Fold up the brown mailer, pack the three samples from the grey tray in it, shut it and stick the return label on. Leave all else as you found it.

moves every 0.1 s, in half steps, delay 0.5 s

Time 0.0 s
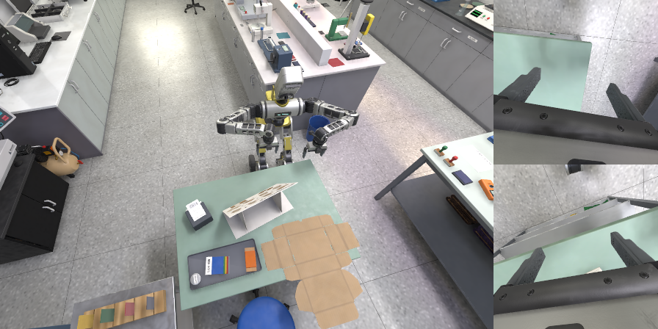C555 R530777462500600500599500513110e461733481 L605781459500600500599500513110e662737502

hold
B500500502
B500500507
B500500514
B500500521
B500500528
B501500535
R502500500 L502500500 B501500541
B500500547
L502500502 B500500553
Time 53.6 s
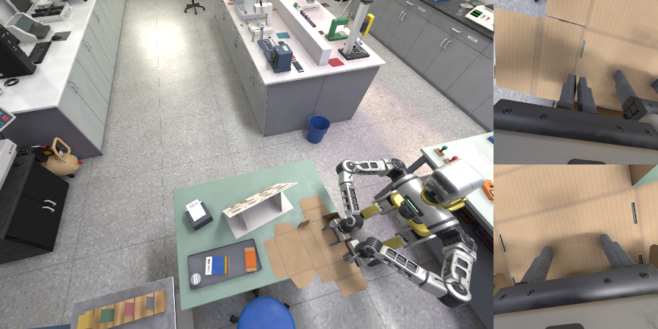C555 R612806334463592488470500595080e635746412 L626798305481598494469500595030e693735265

hold
hold
L474502476502500502505
L452502454504500504509
L447504448504498504500
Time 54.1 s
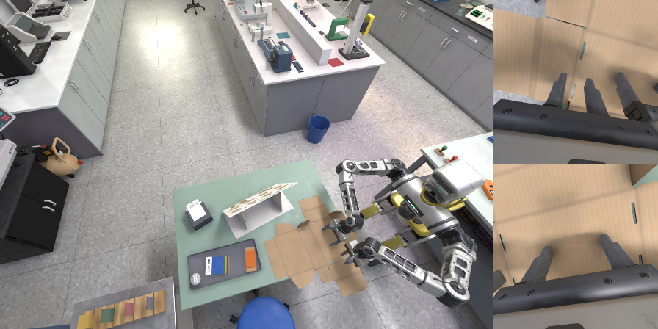C555 R612806334463592488470500595080e635746412 L626798305480598493469500595030e693735265

L452502454502500504504
L456502458502500504500
L454502456504500506506
L443508447504500506500
L437516441504500506500
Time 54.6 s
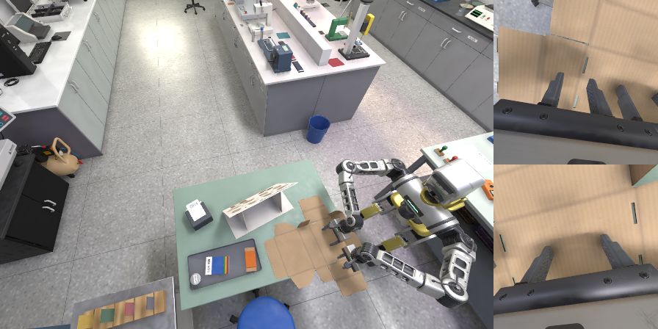C555 R612806334463592488470500595080e635746412 L620798299479598495469498595039e693736265

L450530460
L473542484500500504500
L486538499500500502500
L492526503
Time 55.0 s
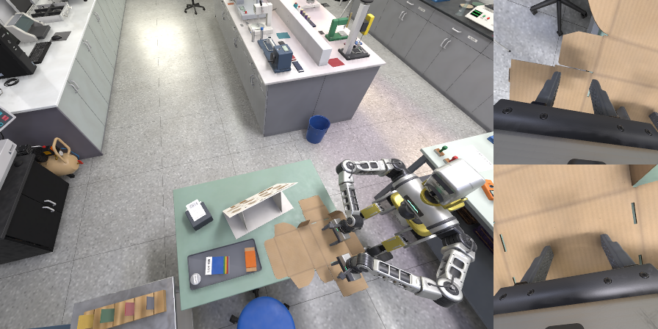C555 R612806334463592488470500595080e635746412 L610798289476597498469494595049e691740265

L495512508
L497508510
L495504514
L493502515
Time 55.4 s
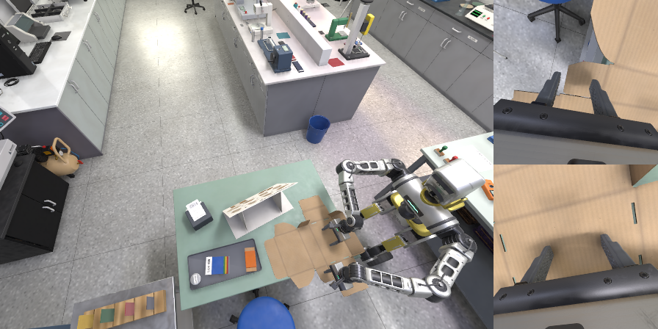C555 R612806334463592488470500595080e635746412 L602805282473596499469492595049e687746269

L495494510
L495486510504500502500
L495476510506500503500
L495468512508500503500
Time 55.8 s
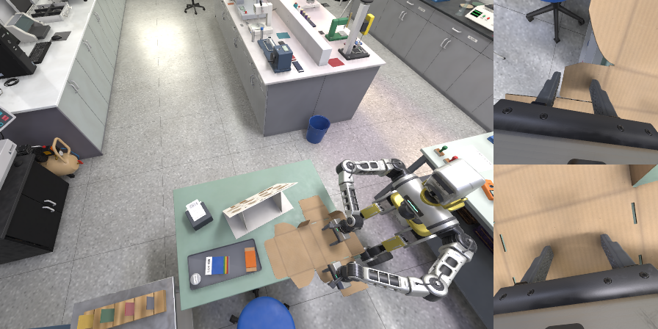C555 R612806334463592488470500595080e635746412 L601807284473596499469492595049e686747270

L492460519510502503500
L490456525512502503500
L489456533512500503500
L489462531512500503500
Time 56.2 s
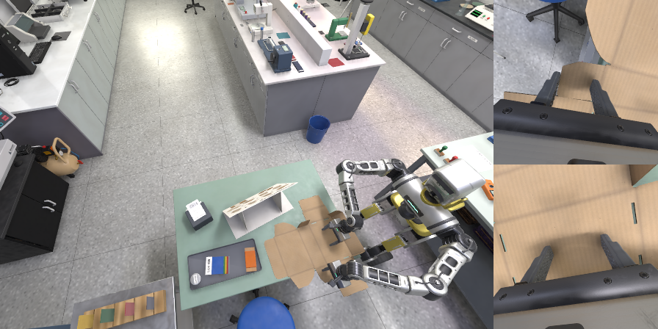C555 R612806334463592488470500595080e635746412 L601805285473596499468492595050e686747270

L498482502512502505500
L507502469512502505500
L512528455508500501500
L509548465
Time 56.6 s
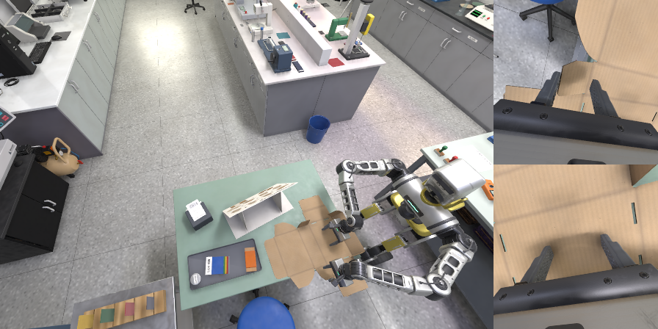C555 R612806334463592488470500595080e635746412 L600796287471596505469485594050e686744270

L504558482
L500554496
L498534502
hold
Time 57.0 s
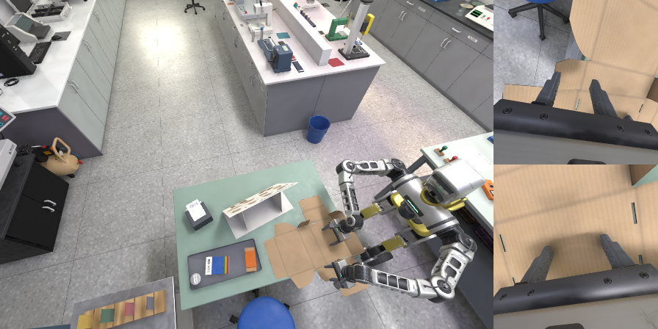C555 R612806334463592488470500595080e635746412 L600793286468594513470477593049e688744268

hold
hold
L491494511
L484484523500502500500
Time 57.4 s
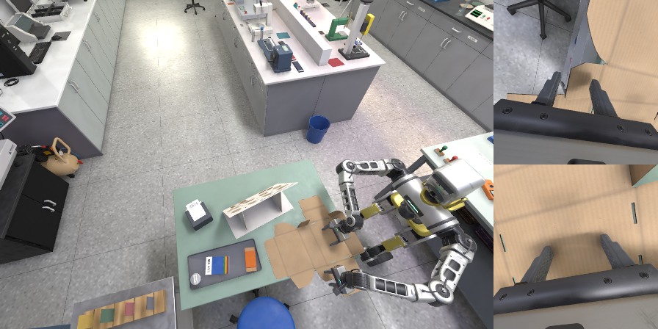C555 R612806334463592488470500595080e635746412 L602804283469594513470477592049e690749265

L485470531
L487460533500500500495
L484458546
L482464552
L482476552502502500495
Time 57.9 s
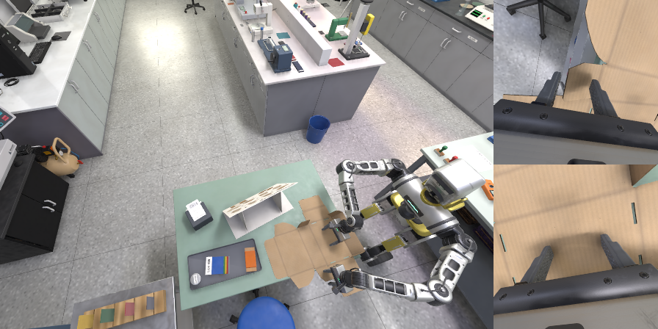C555 R612806334463592488470500595080e635746412 L601803284468594513470477592049e689749265

L482488550
L484502548506500501495e486498523
L484514548512500503500e487504517
L486526543514500505495
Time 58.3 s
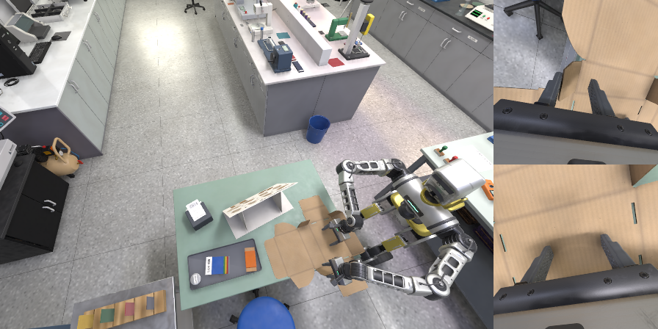C555 R612806334463592488470500595080e635746412 L598795292468594513470477593044e686745270

L485534539514500505500
L489538531514500503500
L492538523512500503500
L493534513510500503500
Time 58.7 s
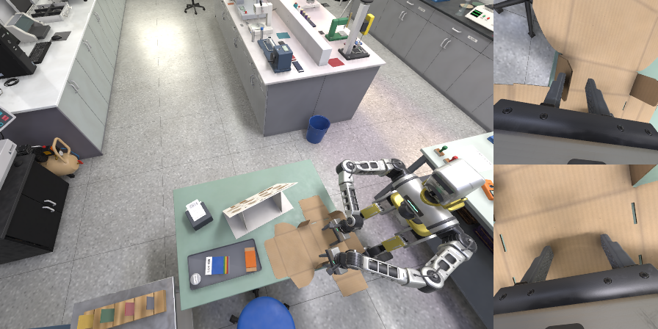C555 R612806334463592488470500595080e635746412 L595792303468593516471474592034e682744276

L495528506
L496516502
L498504500
L501486494496500498500
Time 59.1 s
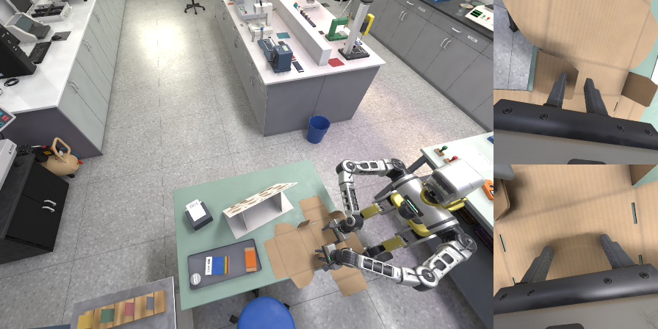C555 R612806334463592488470500595080e635746412 L592799310465590526472464589030e681748278

L505468484492500497500
L507456467486500495500
L510456455479500494494
L506472455476500496500
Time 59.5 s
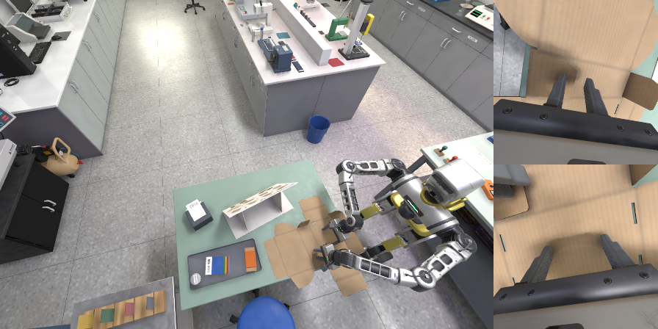C555 R612806334463592488470500595080e635746412 L591803312464589529472461588029e681751277

L499492462474498498500
L495504466472498498496
L493502466472498500500
L495502466474498500496
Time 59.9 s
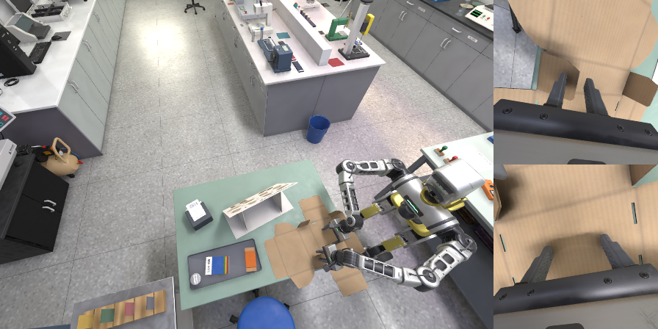C555 R612806334463592488470500595080e635746412 L593796307466592521472468590029e681747277

L495502470476500500500
L497502482484500499500
hold
hold
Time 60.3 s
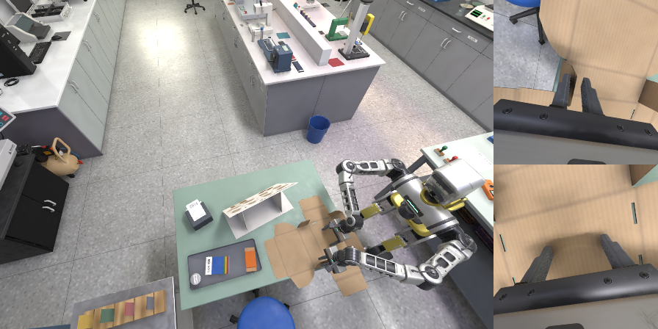C555 R612806334463592488470500595080e635746412 L593793299467594503470487595019e681742279

L498502498502500500495
hold
L498504500500500500497
L498504500
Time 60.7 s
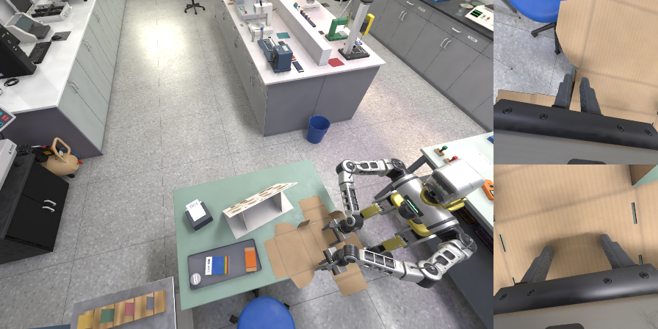C555 R612806334463592488470500595080e635746412 L593793294467594489470501595015e680740281

L498502500500500498497
hold
hold
L502500500
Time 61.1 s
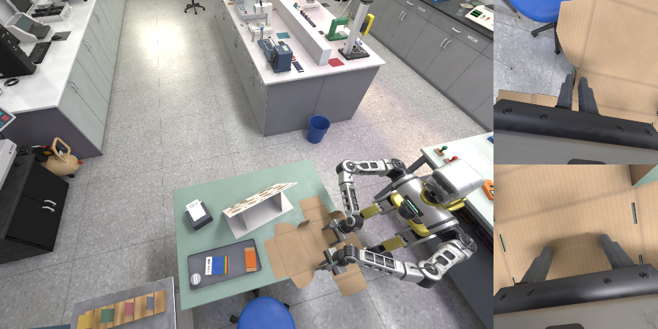C555 R612806334463592488470500595080e635746412 L593793294467594490470500595005e680740281

L506496501
L518490504500500498505
L529484508
L539482513
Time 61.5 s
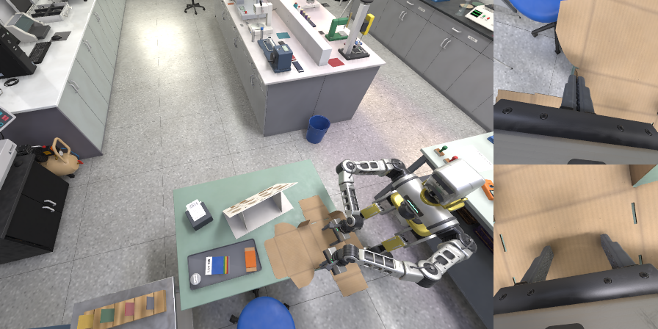C555 R612806334463592488470500595080e635746412 L593793294467594489470500595002e680740281

L545484514
L552490518
L554496520
L556506521
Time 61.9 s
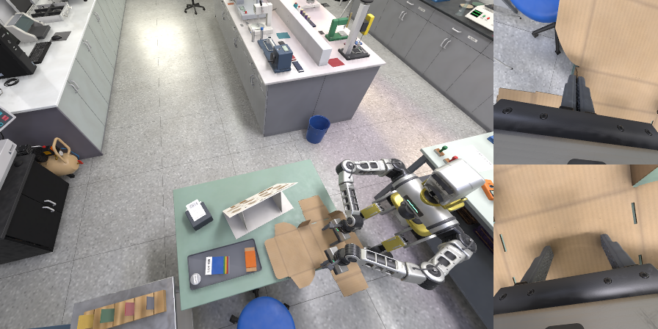C555 R612806334463592488469500595080e635746412 L595792295466594489470501595003e681739280

L556514521
L554524520
L548532518
L541536515
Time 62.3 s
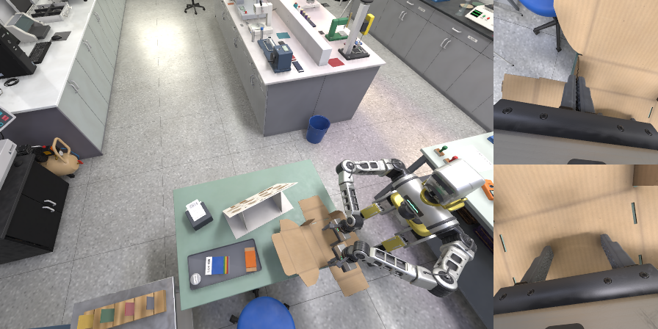C555 R612806334463592488468500595080e635746412 L604789297466593488469500595003e687735273

L535540513
L525538510
L517536507
L510534505e498504500
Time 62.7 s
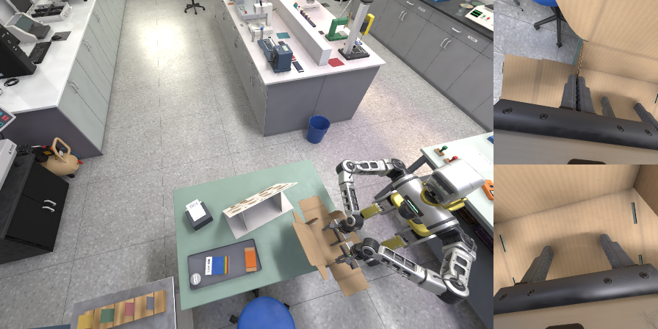C555 R612806334463592488468500595080e635746412 L614790301466593489469500595003e692732267

L506532503
L500526502
L498520500
hold
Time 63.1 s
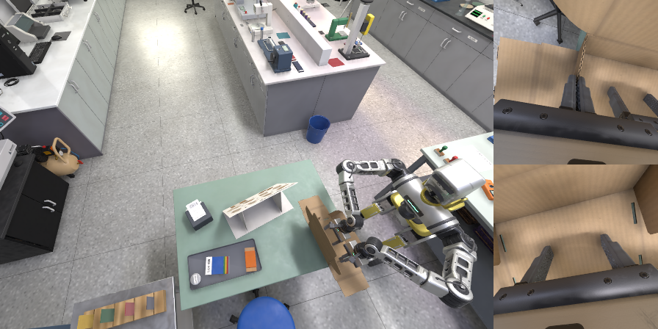C555 R612806334463592488468500595080e635746412 L621795303466593489469500595003e694733265

hold
R503502510500502502494 L498510498
R505474516497502508485 L500506498500500498500
R508442523493500517500 L498504502500494498500
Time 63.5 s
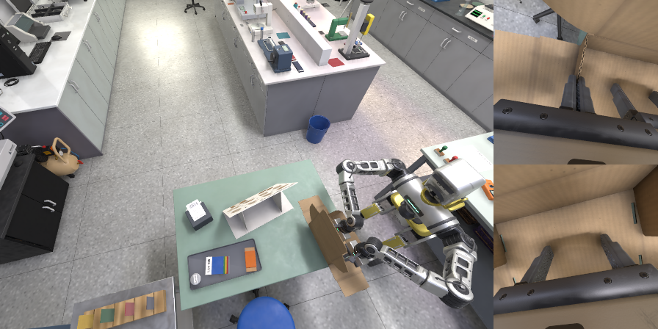C555 R612806334463592488468500595080e635746412 L622798303467594489469500595002e695733264

R510420529492498523496 L499504506500486498500
R510428545492498529500 L495504510500480500500
R505444562491500533500 L495504512500476500500
R500464574489500533500e517478581 L493504513500474500500
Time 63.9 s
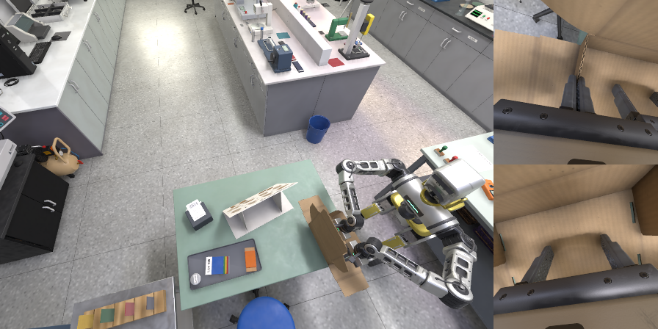C555 R613806335462591488469500595065e635746413 L622798303467594489470500595002e695733264

R498480576489500533500e517494583 L493504513500474500500
R492502569491500531500e514516573 L495504510500478500500
R485522555492500527500e511528555 L497504508500484500500
R480538530495500514500 L498504504500492498500
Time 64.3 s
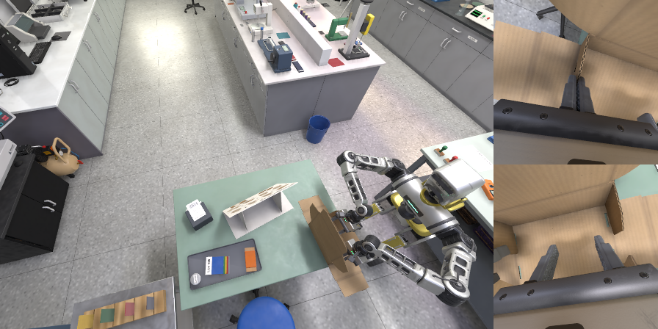C555 R615791343445582482468500595061e637738423 L621798305469594486459500591002e693733266

R478544506
R479538494502500496500
R481526494505500490500 L500504502500500500500
R486520495508500479500
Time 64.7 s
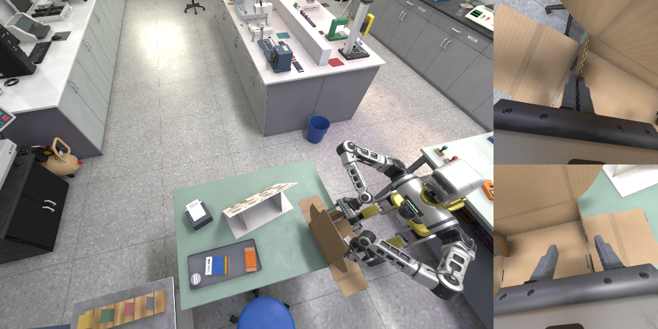C555 R613788359428565475468500595061e640737440 L620798307471594481444500583002e689732271

R484526495510502471500 L500504502
R486528495511500467500
R488530497511500467500
R488530497511500467500e494496478
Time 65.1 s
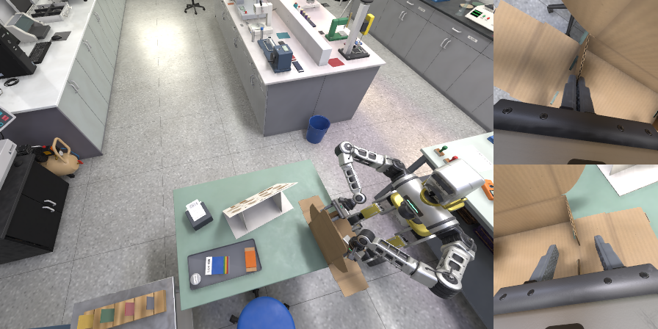C555 R609795360427563475468500595061e640743443 L620798307472594480442500581002e688732272

R490530497509500469500
R484526495505500484500
R477524494
R475526492
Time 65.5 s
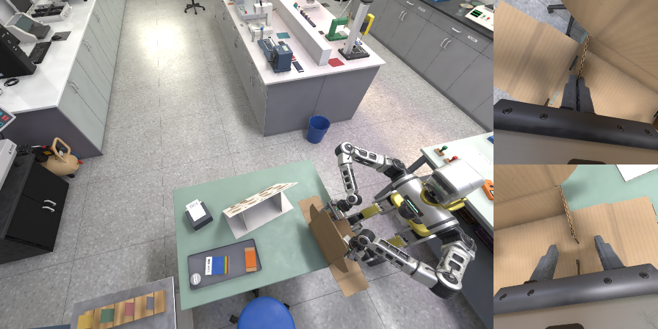C555 R607800359445581481468500595061e639742440 L620798307472594480441500581002e688732272

R475532492
R475534492
R480536496
R488532499499500508500 L498500500
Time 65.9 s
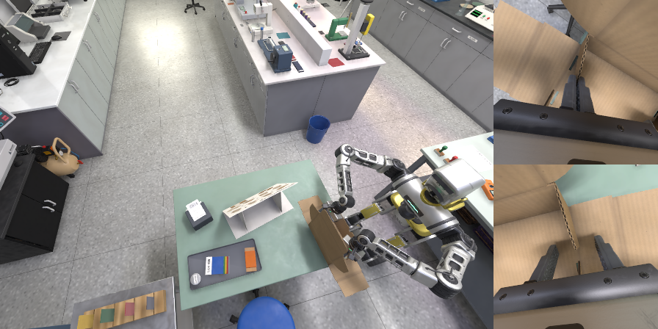C555 R604803358457589485468500595061e638742437 L620798307472594480442500581002e688732272

L496498500
hold
hold
hold
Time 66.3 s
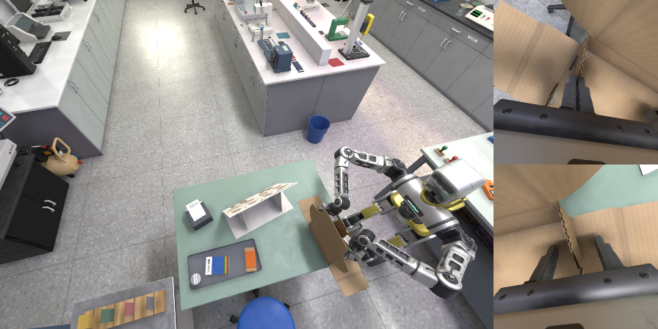C555 R599805357459590485468501595061e637743434 L620798307472594480442500581002e688732272

hold
hold
L498498502
hold
hold
